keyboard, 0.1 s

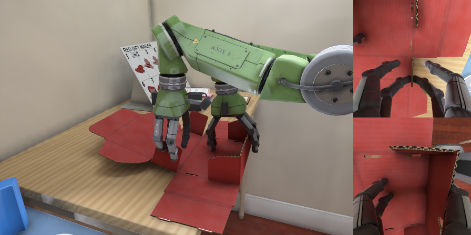R 147 330 658, 13 99 -6, 92 -14 -37, 106, tips 19 -59 148, 18 63 149, -18 62 149, -18 -51 149. L -20 286 559, -4 100 2, -36 0 -93, 50, tips 18 33 147, 18 -33 147, -18 -7 144, -18 7 144. Base. Camera 357, -1 35 94, 100 3 0

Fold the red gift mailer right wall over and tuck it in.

R> x2 L> d11 r1 s4 j1
